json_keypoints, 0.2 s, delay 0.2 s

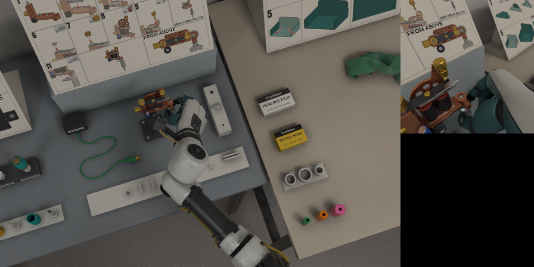R 542 -490 129, 69 2 -73, 6 -100 3, 6, tips 13 33 124, 15 63 125, 7 44 63, -10 43 56, -22 42 51. Base. Camera 200 -209 1327, 19 -22 -96, -75 -66 0
{"arm": {"points": [459.5, -492.8, 215.9, 541.0, -477.4, 128.2, 542.6, -503.4, 129.0], "thumb": [13.2, 32.5, 124.0], "index": [15.2, 62.7, 125.1], "middle": [6.6, 44.5, 62.6], "ring": [-10.4, 43.4, 55.6], "little": [-22.1, 42.0, 50.6]}, "base": [0.0, 0.0, 0.000]}

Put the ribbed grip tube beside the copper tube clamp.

{"arm": {"points": [458.5, -491.5, 220.6, 540.8, -479.3, 133.6, 542.1, -499.3, 134.4], "thumb": [15.5, 48.2, 119.0], "index": [18.2, 46.5, 120.0], "middle": [6.6, 45.5, 62.6], "ring": [-10.6, 43.7, 55.4], "little": [-21.4, 41.1, 51.2]}}
